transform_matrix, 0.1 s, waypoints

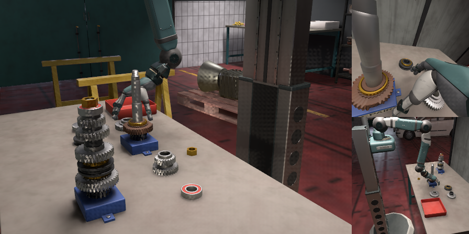R 493 -80 855, 29 30 -91, 72 -69 0, 96, tips 15 -13 123, 21 106 124, 4 106 125. Base. Camera 983 873 1201, -54 -78 -31, -82 58 -2
matrix: 0.625 0.724 0.291 0.493 0.658 -0.690 0.302 -0.080 0.419 0.003 -0.908 0.855; gripper: 0.096; thumb: 0.015 -0.013 0.123; index: 0.021 0.106 0.124; middle: 0.004 0.106 0.125
base: 0.000 0.000 0.000

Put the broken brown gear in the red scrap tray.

matrix: 0.562 0.784 0.263 0.495 0.713 -0.621 0.325 -0.038 0.418 0.004 -0.908 0.854; index: 0.021 0.106 0.125; middle: 0.004 0.107 0.126
base: 0.000 0.000 -0.001
